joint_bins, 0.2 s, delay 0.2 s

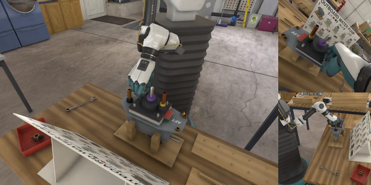R joints 7 8 109 -16 -88 39, 443 -338 193, 0 0 -100, 74 -67 0, 3, tips 17 33 106, 18 59 108, 7 43 73, -10 40 66, -22 39 59. Torso joints 450. Base. Camera 891 -458 562, -77 18 -61, 21 98 1

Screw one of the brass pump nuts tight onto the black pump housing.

139 112 111 90 112 168 0 130 138 124 130 119 122 128 128 125 128 128 126 129 128 126 128 128 128 128
